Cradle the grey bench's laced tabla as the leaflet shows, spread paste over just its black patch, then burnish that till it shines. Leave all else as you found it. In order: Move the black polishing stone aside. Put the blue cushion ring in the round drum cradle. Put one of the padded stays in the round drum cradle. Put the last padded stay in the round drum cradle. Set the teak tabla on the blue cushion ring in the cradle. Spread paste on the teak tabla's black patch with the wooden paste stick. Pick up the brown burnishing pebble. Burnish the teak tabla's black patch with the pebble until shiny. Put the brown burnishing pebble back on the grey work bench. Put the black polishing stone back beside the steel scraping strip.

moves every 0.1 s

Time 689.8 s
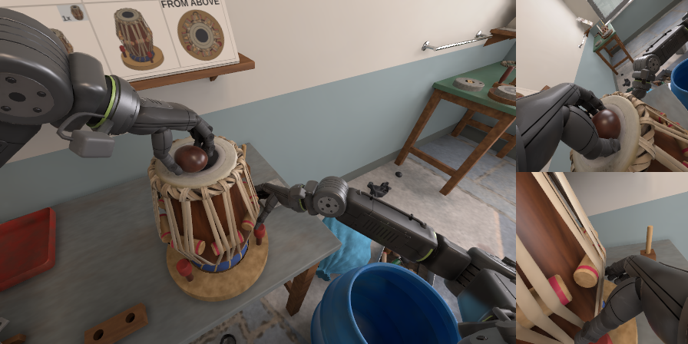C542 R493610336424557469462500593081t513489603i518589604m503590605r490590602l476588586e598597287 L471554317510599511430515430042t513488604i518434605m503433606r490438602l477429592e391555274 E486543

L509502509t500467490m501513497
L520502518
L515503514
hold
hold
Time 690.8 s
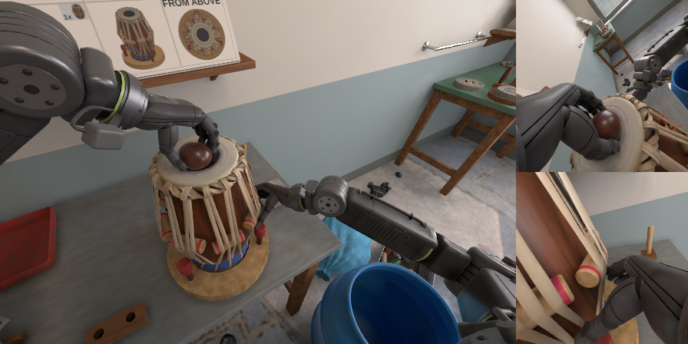C542 R494609336424557469462500593081t513489603i518589604m503590605r490590602l476588586e598597288 L475553320510599510430514430043t512489604i518434605m504433605r490438602l477429592e394552277 E486543

Lt500501500i500499500m500499500r500498500l500498500
Lt500501500i500498500m500498500r500498500l500497500
Lt500501500i500497500m500497500r500497500l500499500
Lt500505500i500494500m500494500r500493500l500496499
Lt500506500i500494500r500490500l500495498
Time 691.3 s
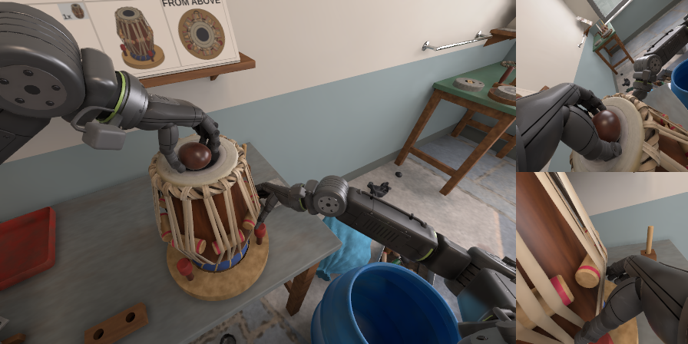C542 R494609336424557469462500593081t513489603i518589604m503590605r490590602l476588586e598597287 L475554320510599510430514430049t513492604i518431605m504430606r490435602l477427592e394552277 E486543

Lt500504500i500497500m500498500
Lt500501500l500499500
Lt500498500l500501500
hold
hold
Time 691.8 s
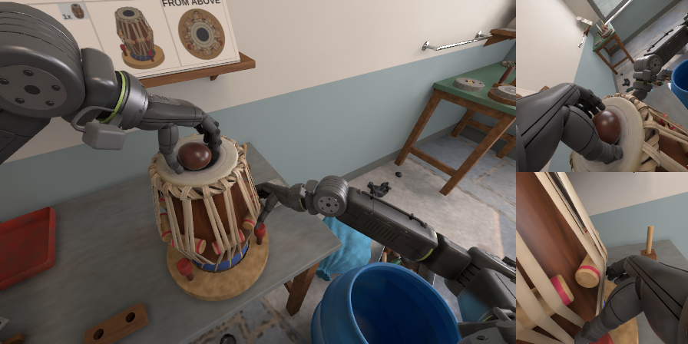C542 R494609336424557469462500593081t513489603i518589604m503590605r490590602l476588586e598597287 L475554320510599510430514430056t512495604i518427605m503427606r490426602l477425591e394552277 E486543

L499498498e500495499
L499496498e497493497
Ll500501501
L499498498
Ll500500501
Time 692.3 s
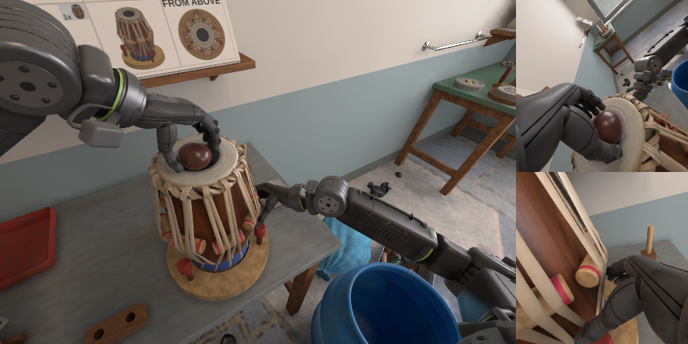C542 R494609336424557469462500593081t513489603i518589604m503590605r490590602l476588586e598597287 L474553320510599510430514430055t513495604i518427605m503427606r490426602l477425592e393550276 E486543

hold
Lt500496500i500504500m500503499r500503500l500502500
Lt500494500i500506500m500505499r500505500l500503500
Lt500494500m500505500l499502499
Lt500495500i500505500m500505500r500505500l499500499
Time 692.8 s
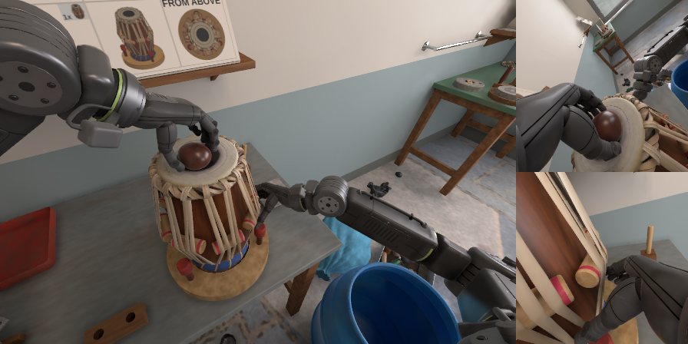C542 R494609336424557469462500593081t513489603i518589604m503590605r490590602l476588586e598597287 L474553320510599510430514430048t513491604i518431605m504430605r490430602l478430593e393550276 E486543

Lt500500501i500505500m500504500r500505500
Lt500494500i499503500m500501500r500506500l500503499
Lt501481497i499509499m500504499l500506500
Lt503468492i499514498m500506499l500505500
Lt503467490i500517497m500508498
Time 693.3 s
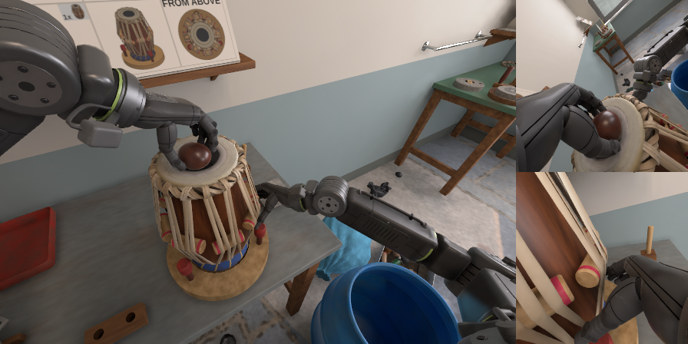C542 R494609336424557469462500593081t513489603i518589604m503590605r490590602l476588586e598597287 L474553320510599510430514430043t513488604i518433605m503432605r490437602l477435592e393550276 E486543

Lt503467490i500519496m500511498r500502500l500502500
Li499520496m500512498r500505499l500503500
Lt502469491
Lm501512497r500505499
hold
hold
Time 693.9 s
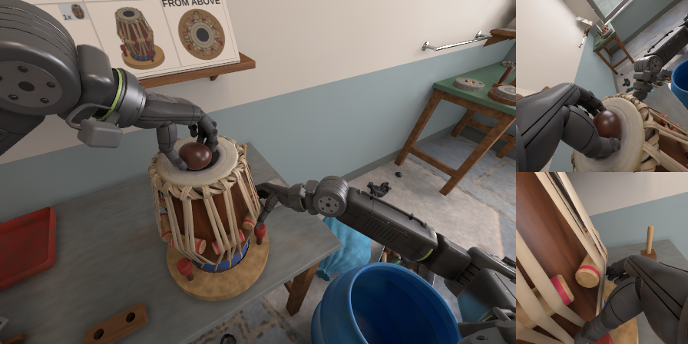C542 R494609336424557469462500593081t513489603i518589604m503590605r490590602l476588586e598597287 L474553320510599510430514430042t514487605i517433605m503432605r489438602l477438592e393550276 E486543

L500501499t501468490
L500502499
hold
L497503497
L486503485
L477503475
L490502489
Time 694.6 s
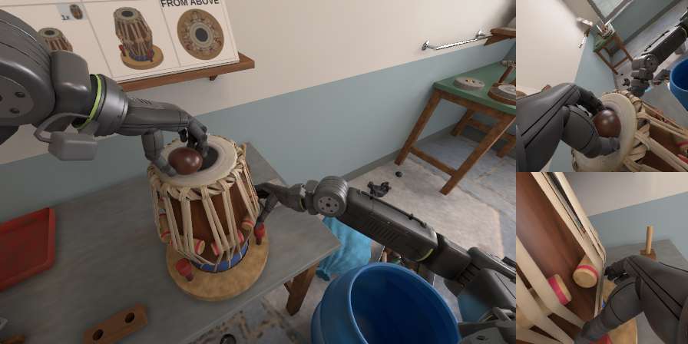C542 R493609336424557469462500593081t513489603i518589604m503590605r490590602l476588586e598597287 L470553315510599511430515430042t513486604i517433605m503431605r489438602l477438592e389551272 E486543

L512502511
L528502527
L528502526t500468490
L506502504
L482502481
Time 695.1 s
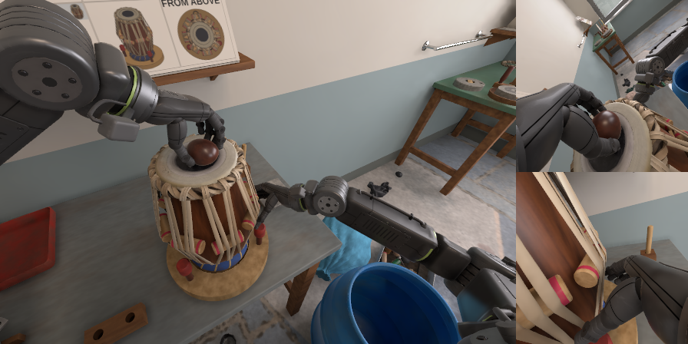C542 R493609336424557469462500593081t513489603i518589604m503590605r490590602l476588586e598597287 L476553321510599510430514430042t512487604i517434605m503432605r489438602l477438592e395550278 E486543

L475502474
hold
L505502505
L523502522
hold
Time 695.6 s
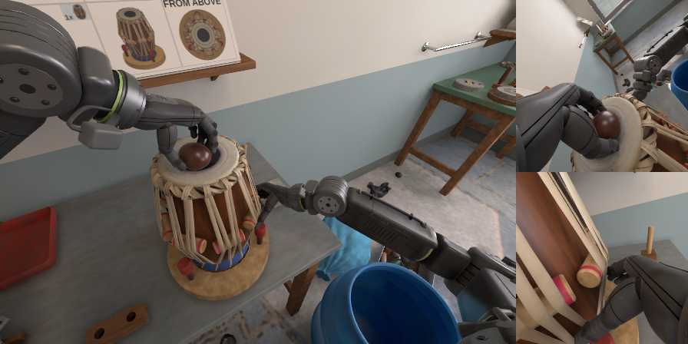C542 R494609336424557469462500593081t513489603i518589604m503590605r490590602l476588586e599598288 L474553320510599510430514430042t512487604i517434605m503432605r489438602l477438592e393551276 E486543

L507502505
L484502482
L471502470
L481502481
L504502503
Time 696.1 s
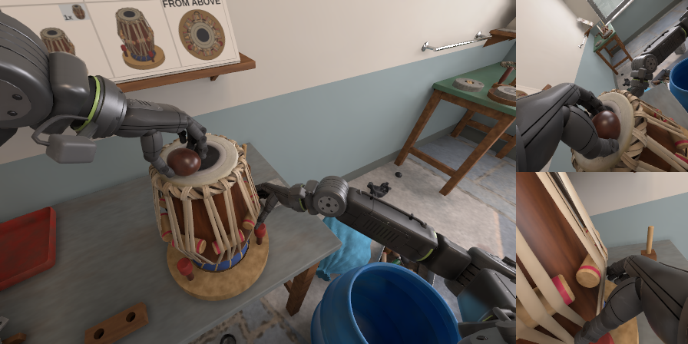C542 R494609336424557469462500593081t513489603i518589604m503590605r490590602l476588586e599597288 L471553316510599511430515430042t511487604i517434605m503432605r489437602l477438592e390552273 E486543

L526502525
L534503532
L514503513
L488502486
L471502471t503466490i500518496m500511498
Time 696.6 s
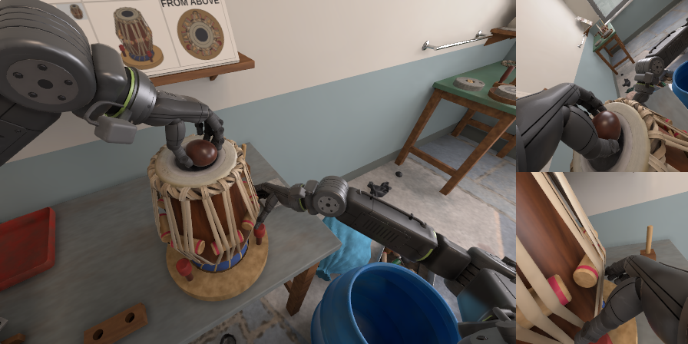C542 R493610336424557469462500593081t513489603i518589604m503590605r490590602l476588586e598597287 L475553320510599510430514430042t511487604i517434605m503432605r489438602l477438592e394551278 E486543

L472502471
L494502494
L518502517
L526502524
hold
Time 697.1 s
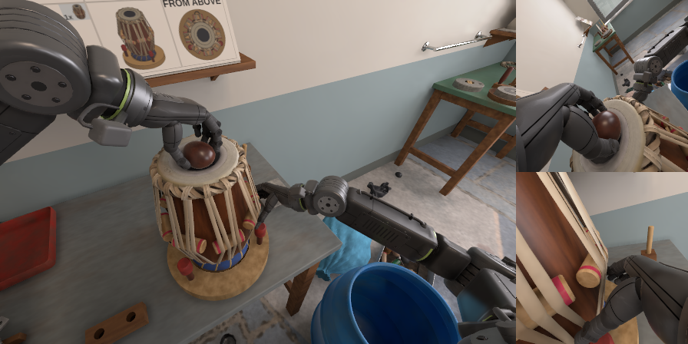C542 R494609336424557469462500593081t513489603i518589604m503590605r490590602l476588586e598597288 L477553321510599510430514430042t512488604i518434605m503432605r489438602l477438592e394551278 E486543

L495502493
L477502476t504467490
hold
L493502493
L516502515
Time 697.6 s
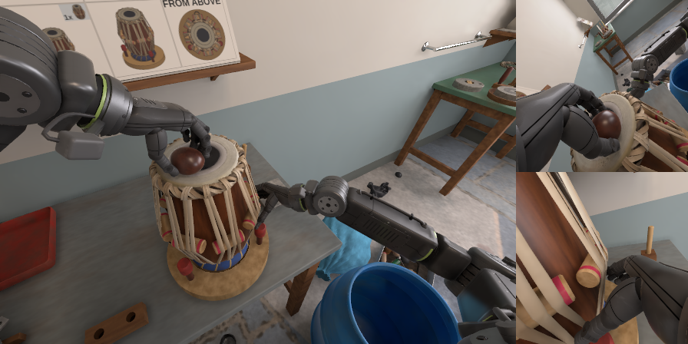C542 R494609336424557469462500593081t513489603i518589604m503590605r490590602l476588586e599597288 L473553317510599510430515430042t513487604i518434605m503432605r489438602l477438592e391552274 E486543

L529502528
L519503517
L497502495
L475502473
L467502466
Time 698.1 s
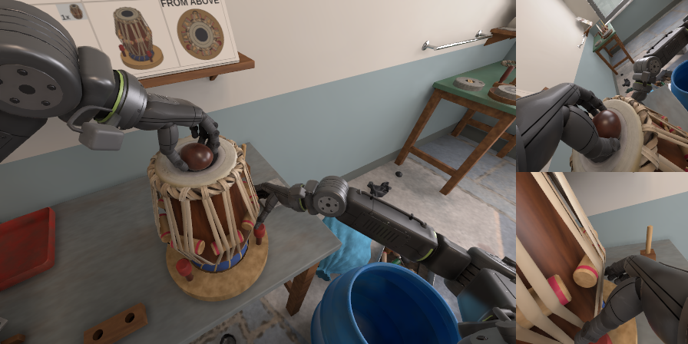C542 R493609336424557469462500593081t513489603i518589604m503590605r490590602l476588586e598597287 L473553318510599510430514430042t513487604i518434605m503432605r489438602l477438592e393552276 E486543

L486502485
L512502512
L529502528
L529503527
L506503504t501467490i499519496
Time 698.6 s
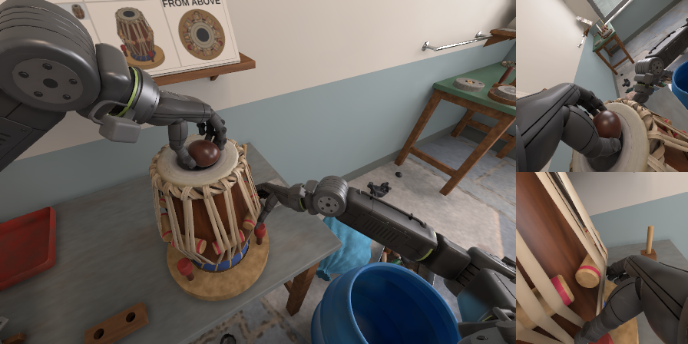C542 R493609336424557469462500593081t513489603i518589604m503590605r490590602l476588586e598597288 L478553322510599509430514430042t514487604i518434605m503432605r489438602l477438592e396551279 E486543

L482502481
L475502474
hold
L505502505
L523502523
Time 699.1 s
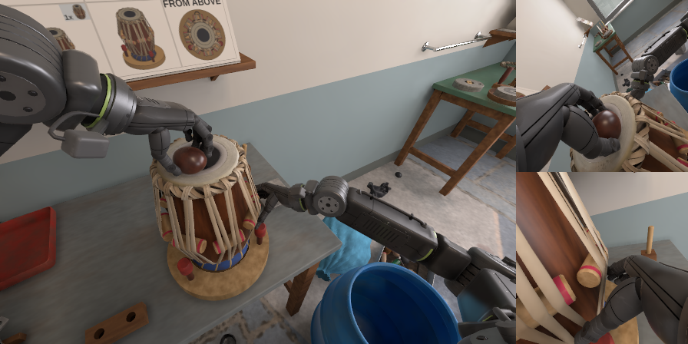C542 R494609336424557469462500593081t513489603i518589604m503590605r490590602l476588586e599597288 L474553318510599510430514430042t513487604i518434605m503432605r489438602l477438592e392552275 E486543

L522503521
L508503506
L485502483
L471502470t500467490r501504500
L482502481
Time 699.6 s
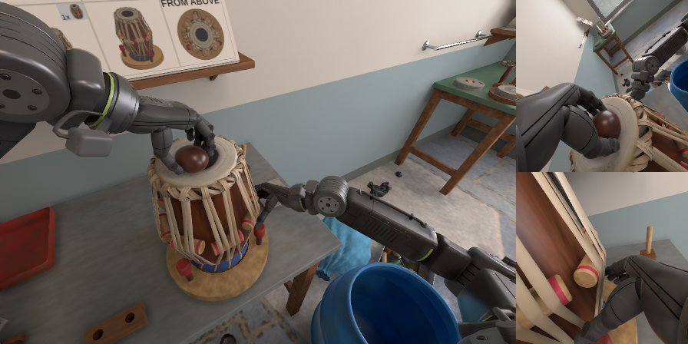C542 R493609336424557469462500593081t513489603i518589604m503590605r490590602l476588586e598597287 L472553316510599510430515430042t512487604i518434605m503432605r489437602l477438592e392552275 E486543

L503502502
L526502525
L534503532
L515503513
L488502486
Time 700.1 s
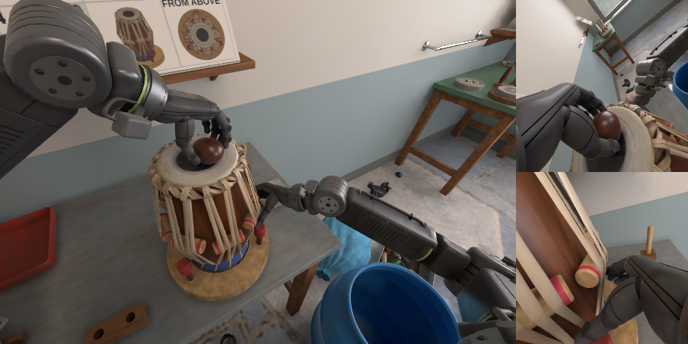C542 R493609336424557469462500593081t513489603i518589604m503590605r490590602l476588586e598597287 L479553323510599510430514430042t511487604i518434605m503432605r489437603l477438592e398552281 E486543

L471502470
L472502471t503468491r501506499
L493502492
L515502514
L521502520
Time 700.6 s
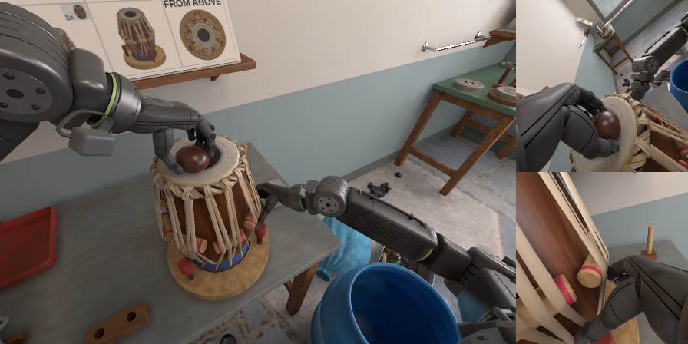C542 R494609336424557469462500593081t513489603i518590604m503590605r490590602l476588586e599597288 L475553319510599510430514430042t511488604i518435605m503433605r490438603l477438592e393553277 E486543

Lt504466490
hold
hold
hold
L499502497
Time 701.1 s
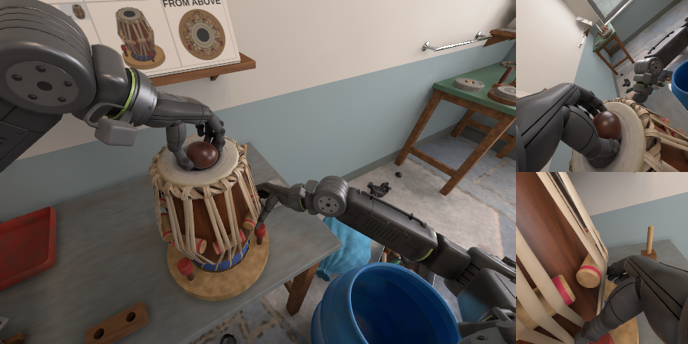C542 R494609336424557469462500593081t513489603i518589604m503590605r490590602l476588586e598597288 L477553321510599510430514430042t512488604i518435605m503433605r490438602l477438592e396552279 E486543

L486502484
L476503474
L488503485
L509503507
L528502526
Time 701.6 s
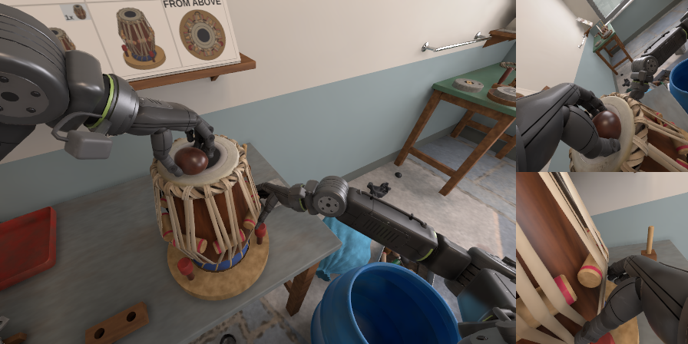C542 R494609336424557469462500593081t513489603i517590604m503590605r490590602l476588586e599597288 L475553318510599510430514430042t513488604i518434605m503433605r490438602l477438592e393553277 E486543

L532502530
L511503508
L485503483
L473503472
L477502477
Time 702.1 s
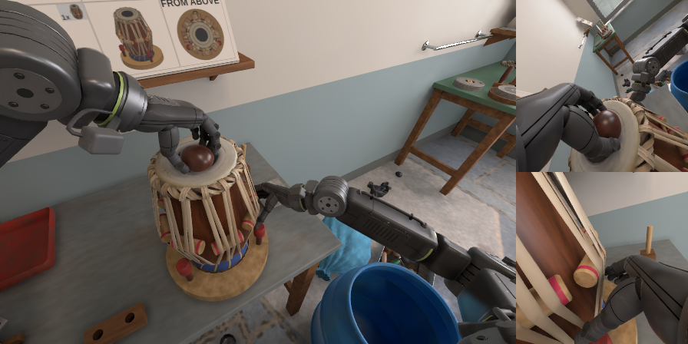C542 R493609336424557469462500593081t513489603i518589604m503590605r490590602l476588586e598597287 L474553317510599511430515430042t514487604i518434605m503432605r490438603l477438592e394553277 E486543

L500502500t501468490i498520496
L520502520
L523503522
L513503510
L490503488
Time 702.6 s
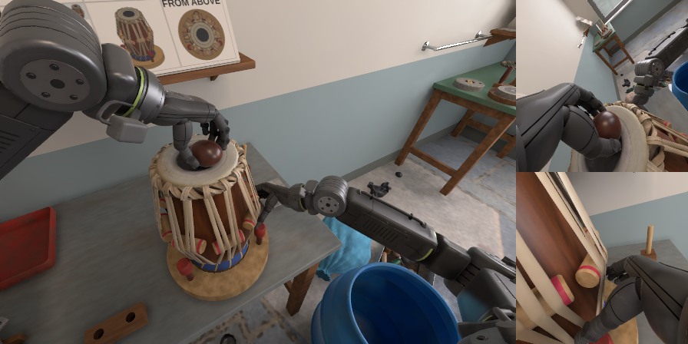C542 R493609336424557469462500593081t513489603i518589604m503590605r490590602l476588586e598597288 L479553322510599510430514430042t513488604i517435605m503433605r490439602l477438592e398552281 E486543

L475503474
L481503480
L498502498t500467490m501511498
L520502520
L531503530
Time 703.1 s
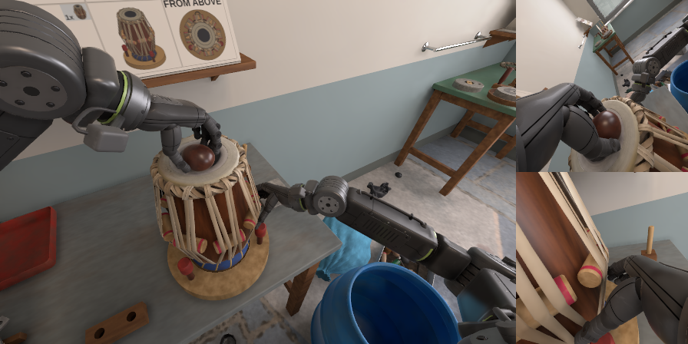C542 R494609336424557469462500593081t513489603i518590604m503590605r490590602l476588586e599597288 L478553320510599510430514430042t513488604i517434605m503433605r490439602l477438592e395553279 E486543

L517503515
L493503490
L473503472
L469503469
L489502490
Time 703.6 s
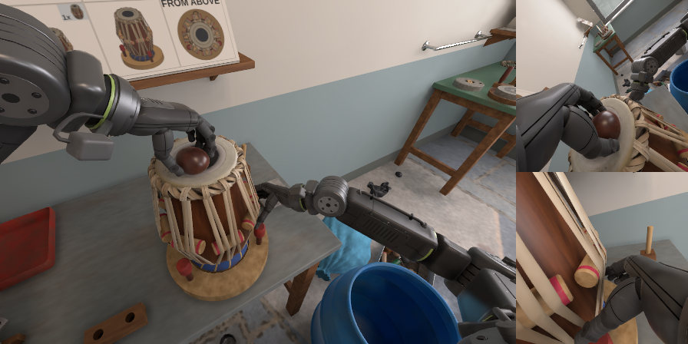C542 R493609336424557469462500593081t513489603i518589604m503590605r490590602l476588586e598597288 L473553316510599511430515430042t512487604i517434605m503432605r489438603l477438592e393553276 E486543

L515502514
L527503526
L523503521
L500503498
L480503478
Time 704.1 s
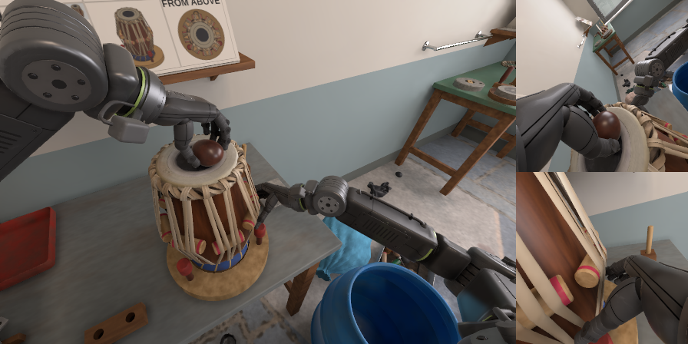C542 R493609336424557469462500593081t513489603i518589604m503590605r490590602l476588586e598597287 L478553321510599510430514430042t512487604i517434605m503432605r489438603l477438592e398552281 E486543

L477503476
L488502488
L510502510
L526503525
L520503518
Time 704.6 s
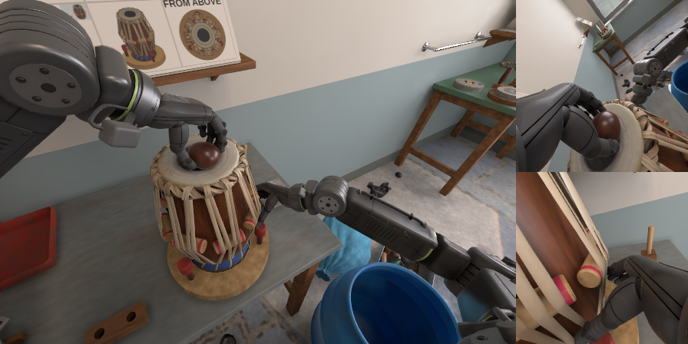C542 R494609336424557469462500593081t513489603i518589604m503590605r490590602l476588586e598597288 L479553322510599510430514430042t512488604i517434605m503432605r489438603l477438592e397553280 E486543

L502502500
L478502477
L467502467
L483502483
L509503508
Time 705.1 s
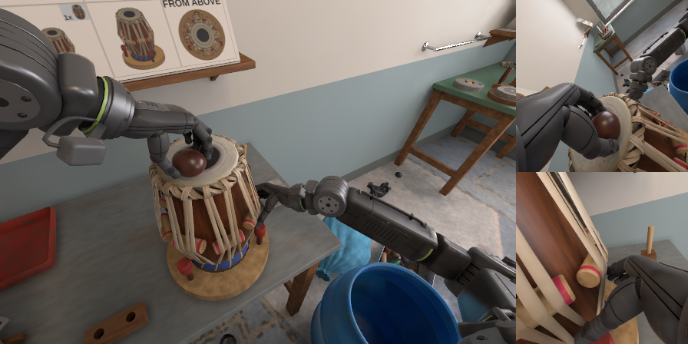C542 R494609336424557469462500593081t513489603i518590604m503590605r490590602l476588586e599597288 L474553316510599511430515430042t511488604i517434605m503432605r489438603l477438592e392554276 E486543

L529503528
L532503530
L510503508
L484502482
L472502471
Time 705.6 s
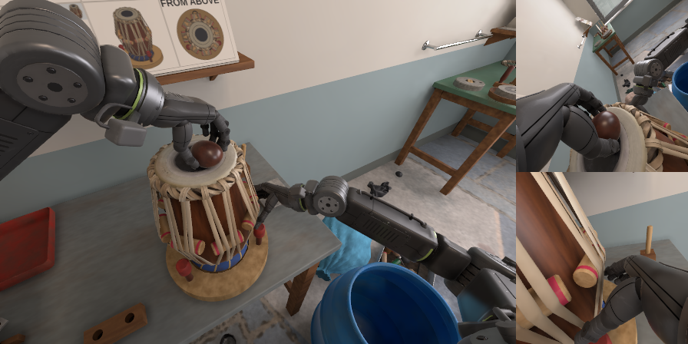C542 R493609336424557469462500593081t513489603i518589604m503590605r490590602l476588586e598597287 L478553319510599510430514430042t511487604i517434605m503432605r489437603l477438592e397553280 E486543

L477503477
L500503501
L521503521
L523503522
L512503511
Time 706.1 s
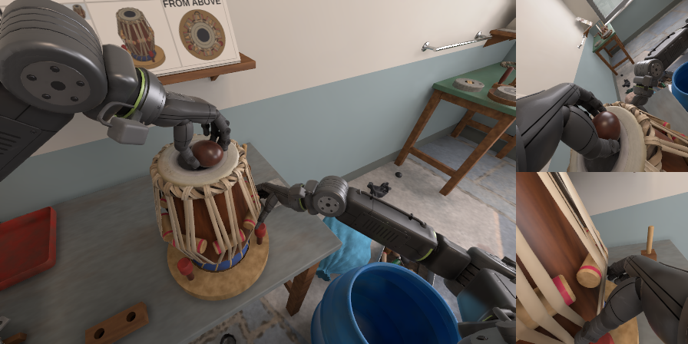C542 R494609336424557469462500593081t513489603i518589604m503590605r490590602l476588586e598597288 L479553321510599510430514430042t511488604i517435605m503433605r489438603l477438592e398553281 E486543

L490503488
L475503474
L481503480
L498502497t503467490i500519495
L521502519
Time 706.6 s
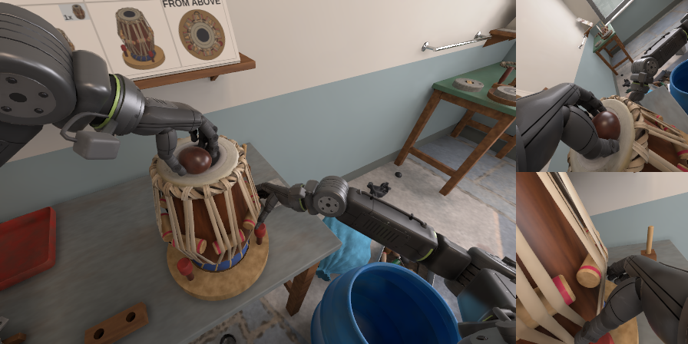C542 R494609336424557469462500593081t513489603i518589604m503590605r490590602l476588586e598597288 L475553317510599511430515430042t511488604i517434605m503432605r489438603l477438592e394553277 E486543

L532503530
L517503515
L492503491
L472503472
L469503469
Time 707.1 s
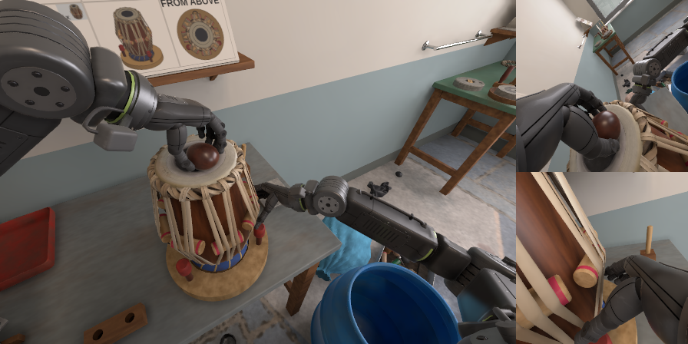C542 R493609336424557469462500593081t513489603i518589604m503590605r490590602l476588586e598597287 L476553318510599510430515430042t512487604i518434605m503432605r490438603l477438592e396553279 E486543

L490502489
L515502514
L527502526
L523503522
L500503499
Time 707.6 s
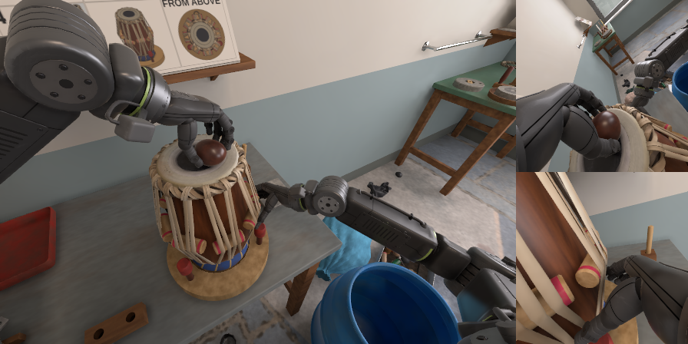C542 R493609336424557469462500593081t513489603i518589604m503590605r490590602l476588586e598597288 L480553322510599510430514430042t512488604i518435605m503433605r490438603l477438592e399552282 E486543

L480503478
L477503476
L488502487
L511502510
L526502525
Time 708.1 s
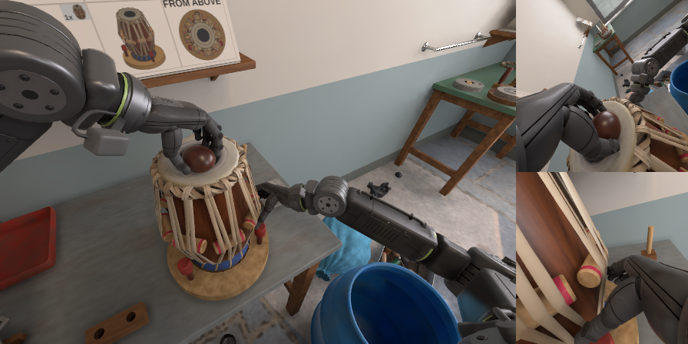C542 R494609336424557469462500593081t513489603i518589604m503590605r490590602l476588586e599597288 L478553319510599510430514430042t512488604i518435605m503433605r490438603l477438592e395553279 E486543

L520503519
L502503500
L479503478
L469503468
L484503483
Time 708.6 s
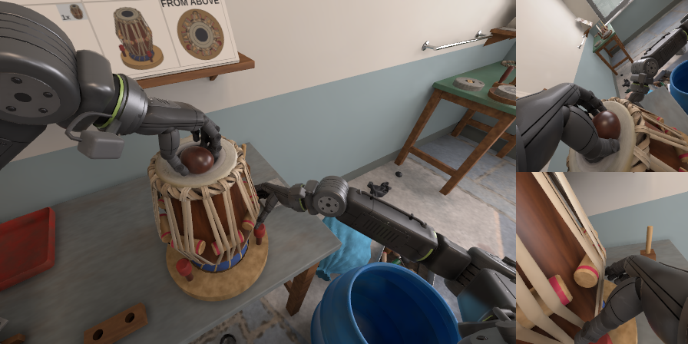C542 R493609336424557469462500593081t513489603i518589604m503590605r490590602l476588586e598597287 L475553316510599511430515430042t512488604i518434605m503432605r490438603l477438592e394553277 E486543

L506502506
L517502516
hold
Lt503466490i499518497r500505499
hold
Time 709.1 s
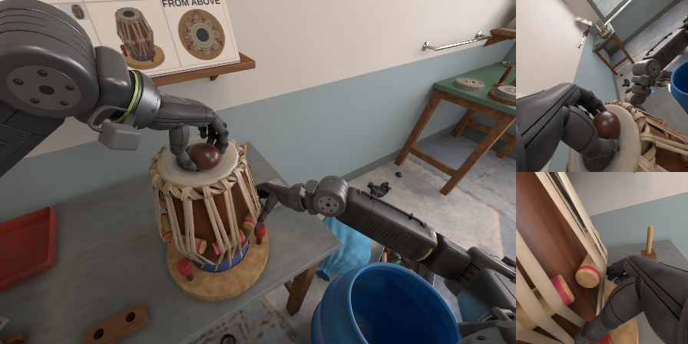C542 R493609336424557469462500593081t513489603i518589604m503590605r490590602l476588586e598597288 L478553319510599510430514430042t512488604i518435605m503433605r489438602l477438592e397552280 E486543

L500503500
L503503502
L512503512
L519503519
L506503507
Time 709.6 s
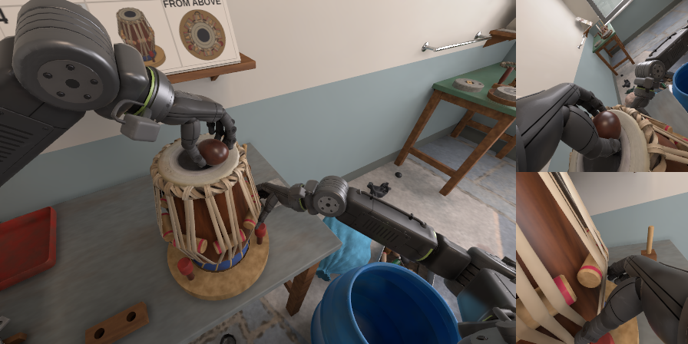C542 R494609336424557469462500593081t513489603i518589604m503590605r490590602l476588586e598598288 L482553324510599510430514430042t513488604i518435605m503433605r489439602l477438592e400552283 E486543

L485503487
L471502474500500500500
L470502474
L493502496
L518502520t501468490i499520495
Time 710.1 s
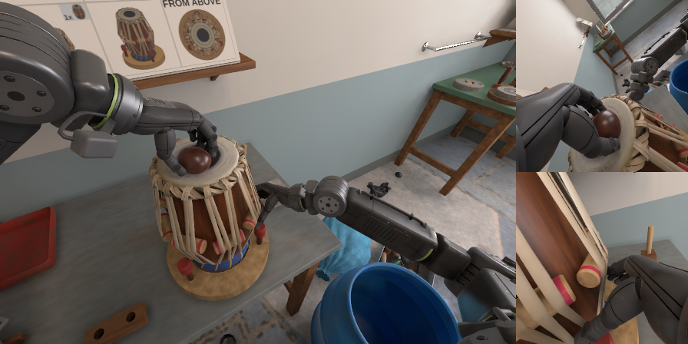C542 R494609336424557469462500593081t513489603i518589604m503590605r490590602l476588586e599597288 L476553318510599510430514430042t514487604i518434605m503432605r489438602l477438592e394553277 E486543

L530503532
L526503527
L501503502
L476502478i500518496r501504499
L463502466
